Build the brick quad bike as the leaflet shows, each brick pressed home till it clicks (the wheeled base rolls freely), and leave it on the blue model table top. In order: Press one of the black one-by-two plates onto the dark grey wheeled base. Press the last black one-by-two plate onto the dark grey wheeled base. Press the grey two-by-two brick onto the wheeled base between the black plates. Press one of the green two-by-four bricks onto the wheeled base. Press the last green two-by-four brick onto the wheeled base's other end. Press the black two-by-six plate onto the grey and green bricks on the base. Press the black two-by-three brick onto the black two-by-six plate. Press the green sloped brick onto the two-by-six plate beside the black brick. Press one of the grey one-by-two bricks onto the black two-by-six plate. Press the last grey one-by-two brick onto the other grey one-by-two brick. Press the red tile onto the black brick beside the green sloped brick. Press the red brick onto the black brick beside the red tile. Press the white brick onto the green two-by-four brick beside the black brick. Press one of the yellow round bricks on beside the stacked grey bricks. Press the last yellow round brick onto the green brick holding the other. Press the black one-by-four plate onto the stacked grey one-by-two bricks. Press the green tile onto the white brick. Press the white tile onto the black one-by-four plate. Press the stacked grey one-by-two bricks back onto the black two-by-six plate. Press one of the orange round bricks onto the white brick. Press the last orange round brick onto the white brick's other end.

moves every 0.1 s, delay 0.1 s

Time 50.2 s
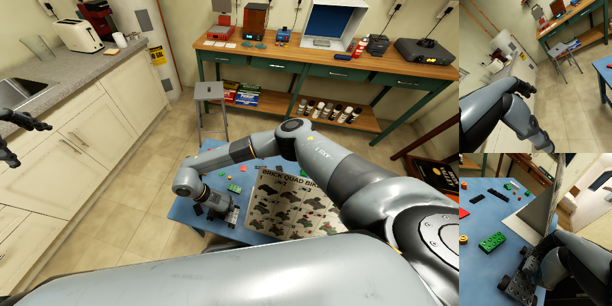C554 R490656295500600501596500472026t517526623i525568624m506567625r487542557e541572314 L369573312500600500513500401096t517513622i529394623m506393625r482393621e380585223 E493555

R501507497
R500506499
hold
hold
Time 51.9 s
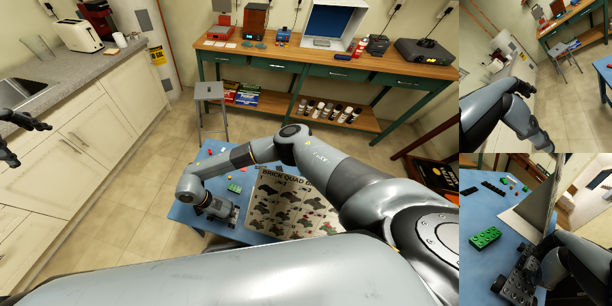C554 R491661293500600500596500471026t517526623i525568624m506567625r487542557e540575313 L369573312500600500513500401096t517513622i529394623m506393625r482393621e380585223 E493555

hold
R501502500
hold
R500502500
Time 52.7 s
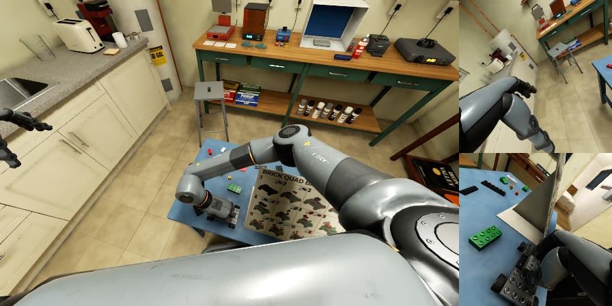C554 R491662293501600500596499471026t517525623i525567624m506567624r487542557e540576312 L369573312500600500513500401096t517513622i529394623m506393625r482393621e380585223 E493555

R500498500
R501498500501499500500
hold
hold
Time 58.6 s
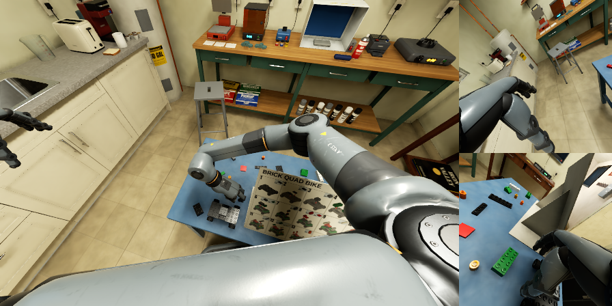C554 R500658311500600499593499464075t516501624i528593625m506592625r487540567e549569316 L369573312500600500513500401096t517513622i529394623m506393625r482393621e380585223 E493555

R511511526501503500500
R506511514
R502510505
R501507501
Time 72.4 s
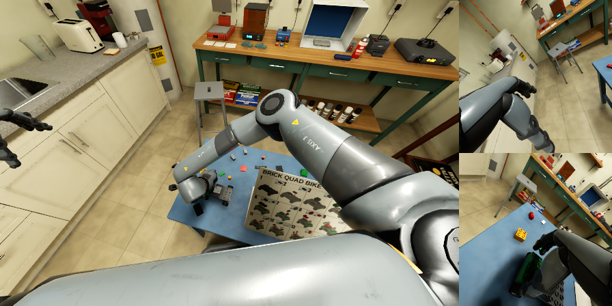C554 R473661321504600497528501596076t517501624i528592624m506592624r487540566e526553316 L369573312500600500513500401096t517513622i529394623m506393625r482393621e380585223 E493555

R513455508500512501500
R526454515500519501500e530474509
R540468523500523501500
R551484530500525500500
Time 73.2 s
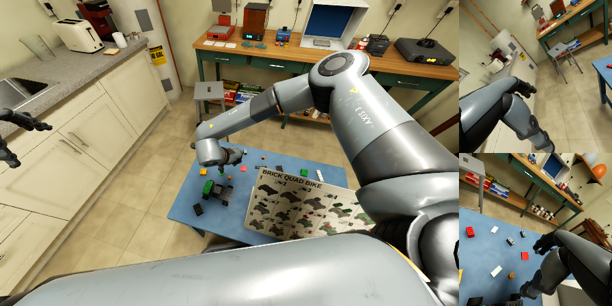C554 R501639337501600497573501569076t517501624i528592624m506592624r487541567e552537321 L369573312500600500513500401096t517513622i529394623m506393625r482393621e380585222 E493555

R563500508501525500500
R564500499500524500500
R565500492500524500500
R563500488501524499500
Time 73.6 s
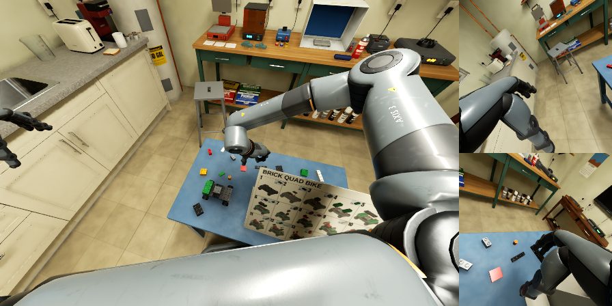C554 R528639341499600498593501538076t517501624i528592624m506592624r487541567e571536317 L369573312500600500513500401096t517513622i529394623m506393625r482393621e380585223 E493555

R563501486501525499500
R562500486501524499500
R563500486500520499500
R564501485500516500500
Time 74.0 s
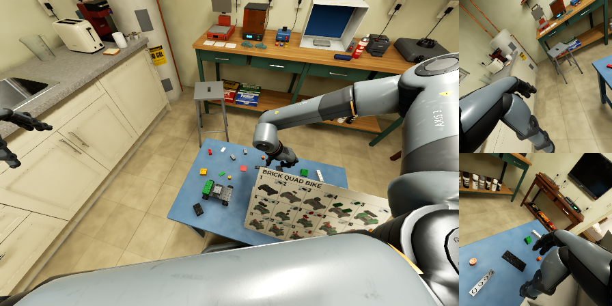C554 R555639336500600500600500502076t517501624i528592624m506592624r487541566e589534309 L369573312500600500513500401096t517513622i529394623m506393625r482393621e380585223 E493555

R564500486500509500500
R563500486e531487464
R563500485
R562499485
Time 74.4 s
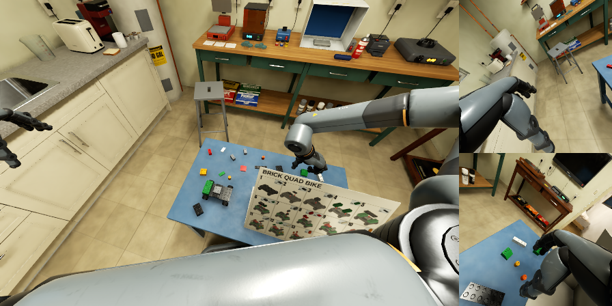C554 R582639329499600500599501487076t517501624i528592624m506592624r487541567e605530294 L369573312500600500513500401096t517513622i529394623m506393625r482393621e380585223 E493555

R562499482500500499500
R559502478
R549513473
R538526472
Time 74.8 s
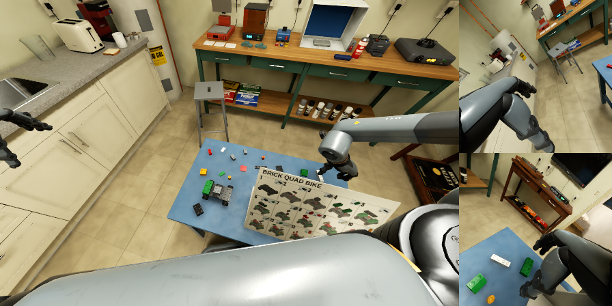C554 R608639322499600500599501487076t517501624i528592624m506592624r487541567e616527275 L369573312500600500513500401096t517513622i529394623m506393625r482393621e380585223 E493555

R521537481
R509542491
R502539498
R500530500
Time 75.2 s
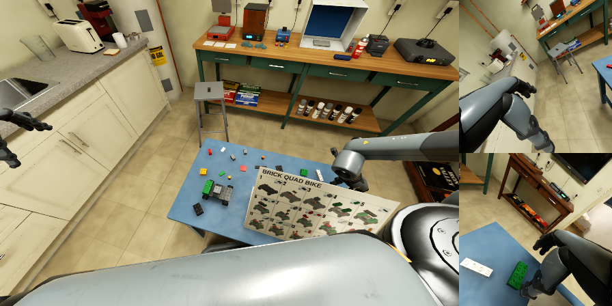C554 R619654313500600500599500487076t517501624i528592624m506593624r487541567e616531276 L369573312500600500513500401096t517513622i529394623m506393625r482393621e380585223 E493555

R500519500
R500511499
R500506499
R500504500
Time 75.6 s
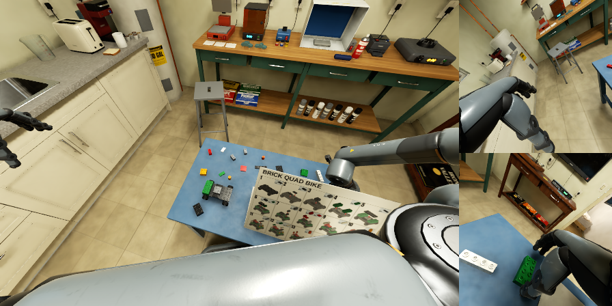C554 R619663313500600500599500487076t517501624i528592624m506593624r487541567e614537283 L369573312500600500513500401096t517513622i529394623m506393625r482393621e380585223 E493555

R500502501
hold
R500500500
hold
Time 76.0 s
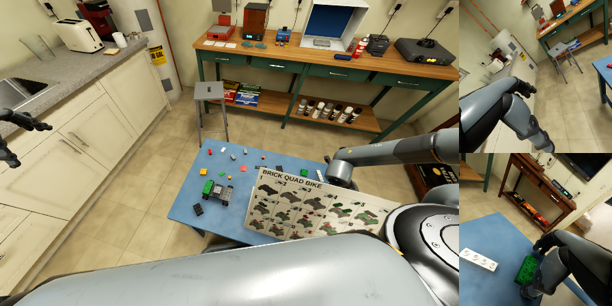C554 R619665313500600500599500487076t517501624i528592624m506593624r487541567e613538284 L369573312500600500513500401096t517513622i529394623m506393625r482393621e380585223 E493555

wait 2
R500507500
R500513499500499500500
R499513499
R500510500
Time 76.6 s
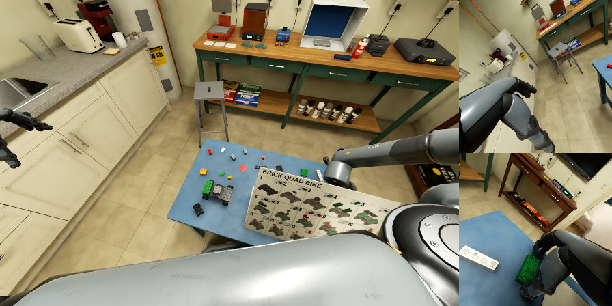C554 R619667313500600500599500488076t517501624i528592624m506592624r487541567e613540285 L369573312500600500513500401096t517513622i529394623m506393625r482393621e380585223 E493555

R500507500
R500504500
R500502500
hold
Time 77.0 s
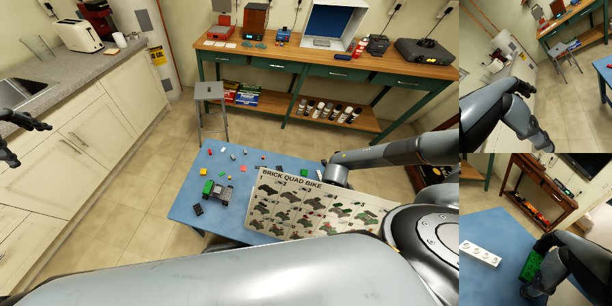C554 R619671313500600500599500488076t517501624i528592624m506593624r487541567e612542287 L369573312500600500513500401096t517513622i529394623m506393625r482393621e380585223 E493555

hold
hold
Rt500504500i499493501m500495501
hold
Rt500504500m500495500
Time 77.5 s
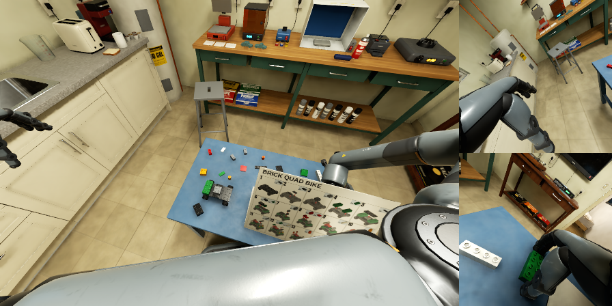C554 R619671313500600500599500488071t517502624i527589625m506590625r487541567e612542287 L369573312500600500513500401096t517513622i529394623m506393625r482393621e380585223 E493555

Rt500504500i500497500m500495500
Rt500504500i500497500m500495500
Rt500504500m500495500
Rt500499500i500496500m500495500
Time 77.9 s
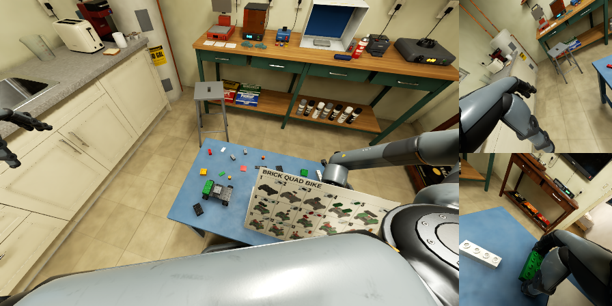C554 R619671313500600500599500488063t517506624i527585625m506585625r487541567e612542287 L369573312500600500513500401096t517513622i529394623m506393625r482393621e380585223 E493555

Rt500506500i500499499m500497499
Rt501519499i500493499m500492498r500500498
Rt502532496i499489499m500488497r500500497
R500496499t502533495i499486499m500486497
R500489499t502533494i499484498m500483496r500500497
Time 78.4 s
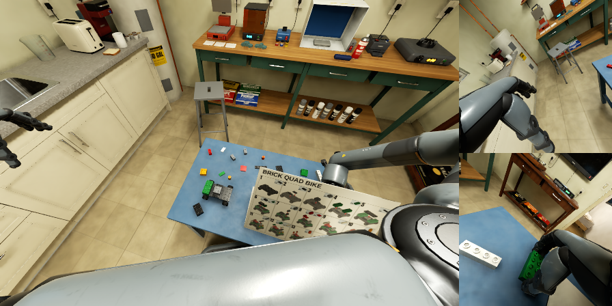C554 R619671313500600500599500488059t517508624i527583625m506583624r487541565e612542287 L369573312500600500513500401096t517513622i529394623m506393625r482393621e380585223 E493555

R498479500500501500500t502533494i499483498m500482496r500500497
R496468501500503500500
R484465505500508500500r500500497
R467469510500515500500
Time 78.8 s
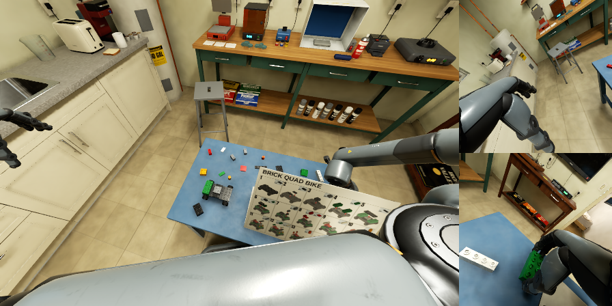C554 R618662313500600500599500486058t516509624i527583625m506583624r487541561e614536282 L369573312500600500513500401096t517513622i529394623m506393625r482393621e380585222 E493555

R452478515499520500500
R443489518499522500500r500501498
R440498519499522501500
R439501518500522501500
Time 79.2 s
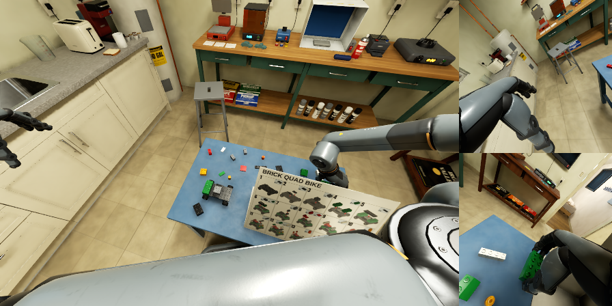C554 R604653317500600500594500465058t516509624i527583625m506583624r487541559e611536288 L369573312500600500513500401096t517513622i529394623m506393625r482393621e380585223 E493555

R441500517500521501500t503533494r500501498e472516533
R440500517500521501500e469515532
R440500518500521501500e468519528
R441500518500521500500
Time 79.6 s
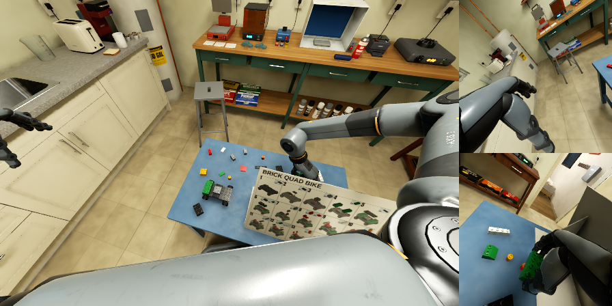C554 R578653325500600500578500437058t516509624i527583625m506583624r487542557e599543302 L369573312500600500513500401096t517513622i529394623m506393625r482393621e380585223 E493555

R441500518500522500500
R441500518500522501500
R443500518500521501500
R442500517501521501500
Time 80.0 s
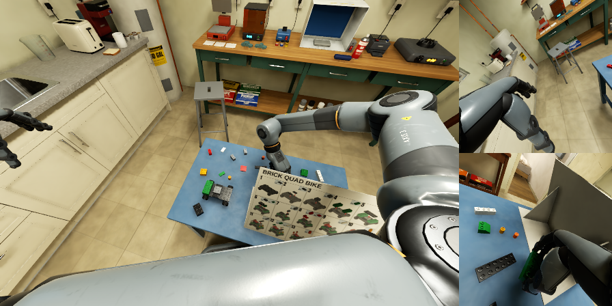C554 R549653334501600499550499413058t516509624i527583625m506583624r486542556e585552311 L369573312500600500513500401096t517513622i529394623m506393625r482393621e380585222 E493555

R441500514501521501500
R441500510501521501500
R443500498501521501500
R447500481501521501500
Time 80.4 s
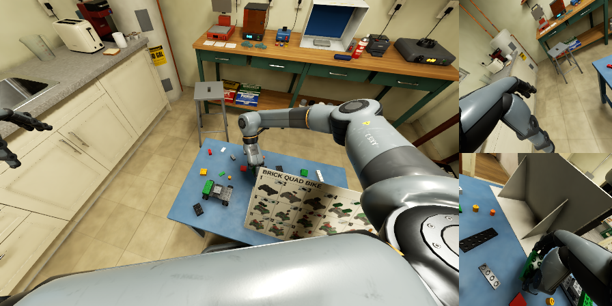C554 R524653340500600499520499402058t516509624i527583625m506583624r486542556e569560316 L369573312500600500513500401096t517513622i529394623m506393625r482393621e380585222 E493555

R454501466501521500500
R464501456501521500500
R472502454500519501500e514501496
R478504458500516502500
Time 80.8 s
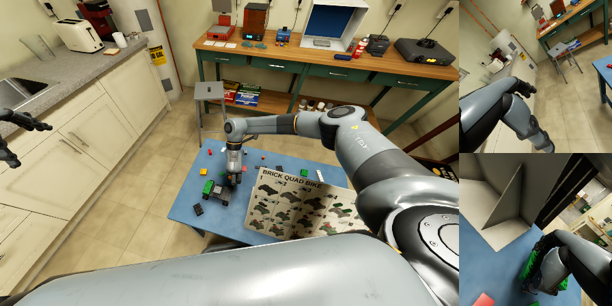C554 R504653328501600500489500401058t516509624i527583625m506583624r486542556e567564316 L369573312500600500513500401096t517513622i529394623m506393625r482393621e380585223 E493555

R483507467500512501500
R490512478500507501500
R495514488
R498512495t504533494
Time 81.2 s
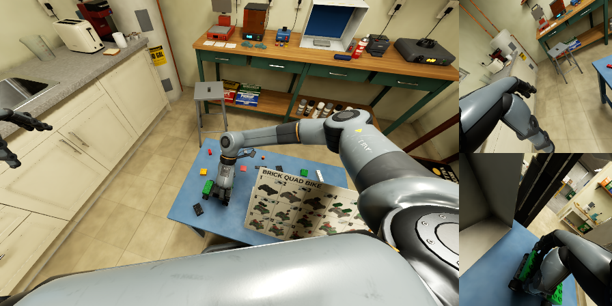C554 R496656314500600500471500404058t516509624i527583625m506583624r486542556e570566314 L369573312500600500513500401096t517513622i529394623m506393625r482393621e380585223 E493555

R500508499500500500500
R500505499
R500503500
hold
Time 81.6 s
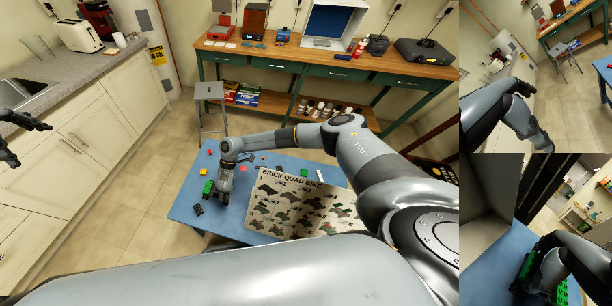C554 R495660312500600500471500404058t517509624i527583625m506583624r486542556e569568314 L369573312500600500513500401096t517513622i529394623m506393625r482393621e380585223 E493555

hold
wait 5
R501502500501499500500
R501504499501498499500
R500504499
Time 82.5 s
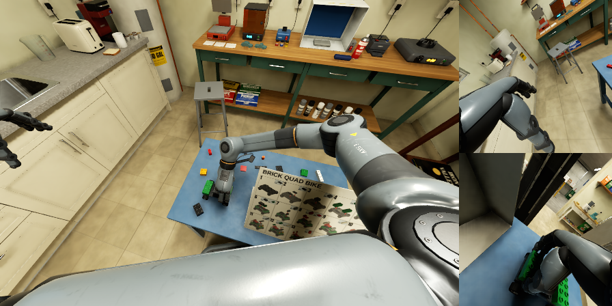C554 R495660312500600500471500404058t517509624i527583625m506583624r486542556e569568314 L369573312500600500513500401096t517513622i529394623m506393625r482393621e380585223 E493555

R500503500
R500502500
R500502500
R500502500
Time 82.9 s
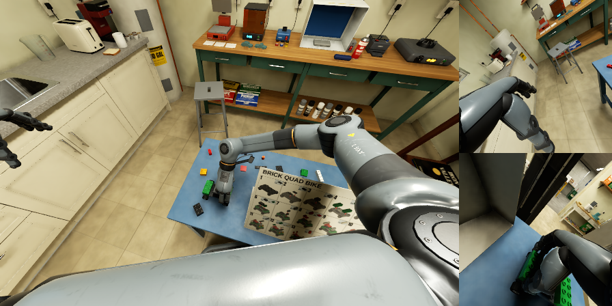C554 R496662312501600501472501404058t517509624i527583625m506583624r486542556e568569314 L369573312500600500513500401096t517513622i529394623m506393625r482393621e380585223 E493555

R500502500
hold
hold
R500503500
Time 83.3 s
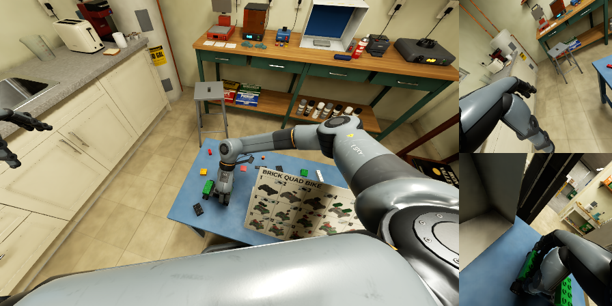C554 R495662312501600501472501404058t517509624i527583625m506583624r486542556e567569314 L369573312500600500513500401096t517513622i529394623m506393625r482393621e380585223 E493555

R500506500
R501508500
R501509500
R502511500
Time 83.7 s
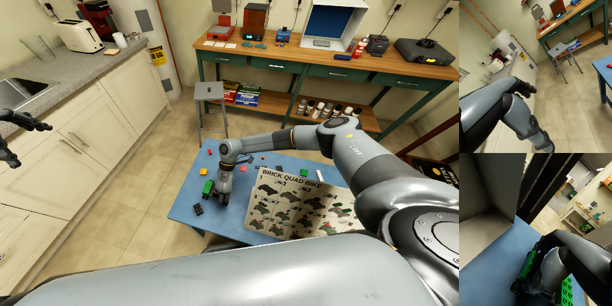C554 R495663313501600501472501404058t517509624i527583624m506582624r486542556e567570314 L369573312500600500513500401096t517513622i529394623m506393625r482393621e380585223 E493555

R502513500
Rt502534494
hold
hold
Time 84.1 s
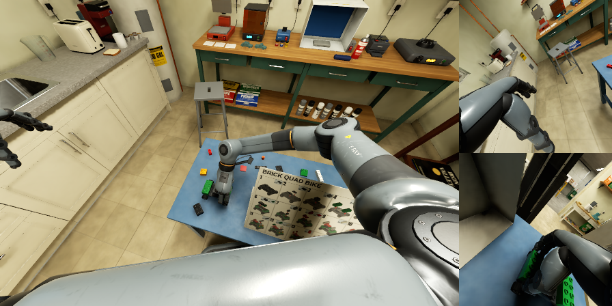C554 R495664313501600501472501404058t517508624i527582624m506582624r486542556e567570314 L369573312500600500513500401096t517513622i529394623m506393625r482393621e380585223 E493555

R503504500t501526497i499488499m500488498
R503499500t500509500i500496500m500496500
R502498500t500499500i500501500m500501500
R500498500t500499500i500501500
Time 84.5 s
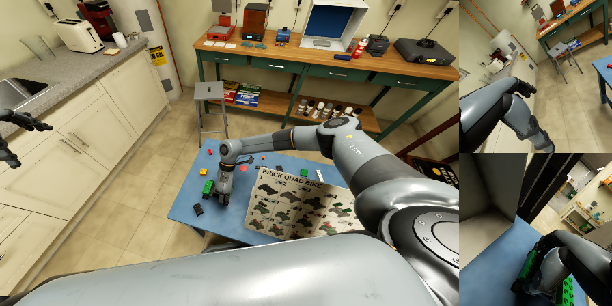C554 R495663312501600501472501404059t517508624i527583624m506583624r486542556e567570314 L369573312500600500513500401096t517513622i529394623m506393625r482393621e380585223 E493555

R500492500t500499500i500502500m500501500
R500486500t500498500i500502500m500502500
R500485500t500496500i501506500m500505500r500499502
R500488500t500495500i501507500m500507500r500499505
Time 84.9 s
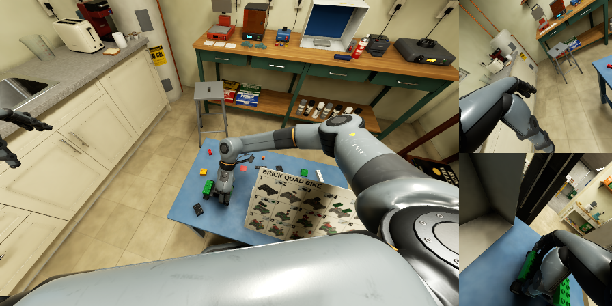C554 R495660312501600501472501404063t517505624i527585624m506584624r486542556e568568314 L369573312500600500513500401096t517513622i529394623m506393625r482393621e380585223 E493555

R500490500t500497500r500499505
R500492500i500502500r500499506
Rt500501500r500499505
R500499499r500499505
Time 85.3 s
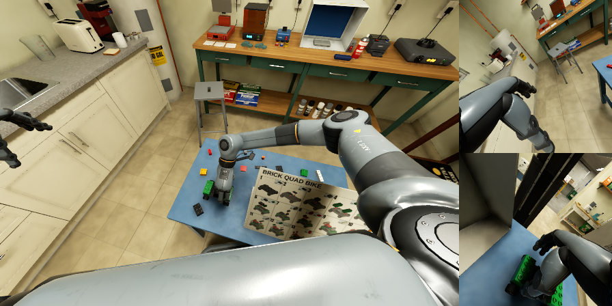C554 R495655312501600501472501404074t516501624i528591624m506591624r487541562e570565314 L369573312500600500513500401096t517513622i529394623m506393625r482393621e380585223 E493555

hold
hold
hold
Rt500499500i500502501m500495499
Rt500494500i500507501m500475491
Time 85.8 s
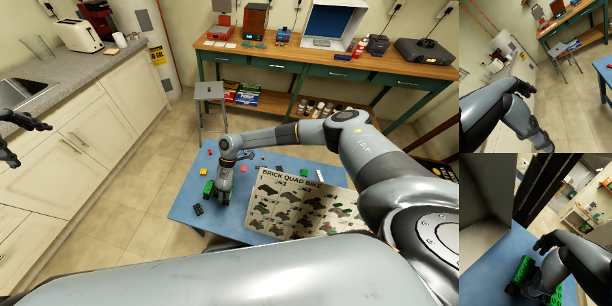C554 R495655312501600501472501404073t516502624i528591624m506591624r487540567e570565315 L369573312500600500513500401096t517513622i529394623m506393625r482393621e380585223 E493555

Rt500489499i501511500m500460474
Rt501488498i501510498m500462459
Rt501491498i501506498m500479464
Rm500492478
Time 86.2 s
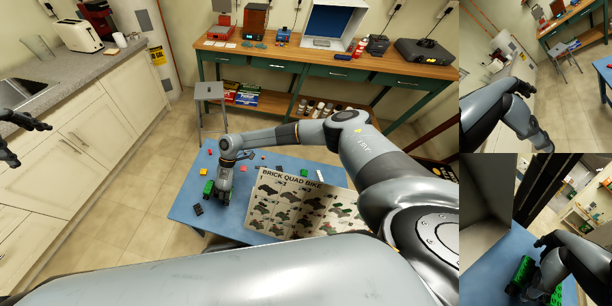C554 R495655312501600501472501404070t516494623i529601625m506558607r487540567e570565315 L369573312500600500513500401096t517513622i529394623m506393625r482393621e380585223 E493555

Rm500498491
Rm500499496
Rt500502501i500502500
R504497502500501500500t500513502i500496500
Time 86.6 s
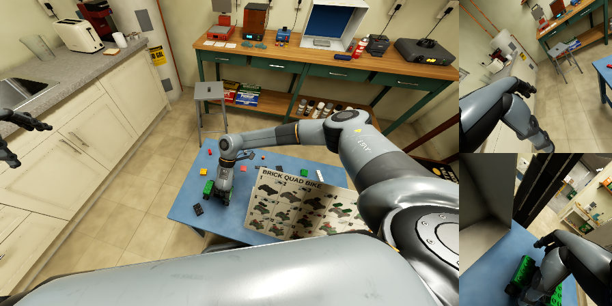C554 R495655312501600501472501404069t517487622i529601625m506544576r487540567e570565315 L369573312500600500513500401096t517513622i529394623m506393625r482393621e380585223 E493555

R510494505500503500500t500517500i499490500
R520494509500509501500t500515497i499488499
R531498513500517501500t500511491i499490494
R538502517500523500500t500512485i499489487
